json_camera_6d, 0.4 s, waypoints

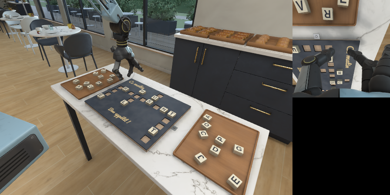R -130 -136 889, -1 81 58, 70 -41 59, 38, tips 0 -32 176, 30 125 157, 0 29 178, -30 117 164. Camera 485, 1 -81 -58
{"arm": {"position": [-0.130, -0.136, 0.889], "rotation": [-0.717, -0.408, 0.565, 0.697, -0.413, 0.587], "gripper": 0.038, "thumb": [0.000, -0.032, 0.176], "index": [0.030, 0.125, 0.157], "middle": [0.000, 0.029, 0.178], "ring": [-0.030, 0.117, 0.164]}}

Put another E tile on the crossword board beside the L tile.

{"arm": {"position": [-0.230, -0.178, 0.976], "rotation": [-0.694, -0.425, 0.582, 0.720, -0.408, 0.561], "gripper": 0.037, "thumb": [0.000, -0.032, 0.176], "index": [0.030, 0.125, 0.157], "middle": [0.000, 0.029, 0.178], "ring": [-0.030, 0.123, 0.159]}}
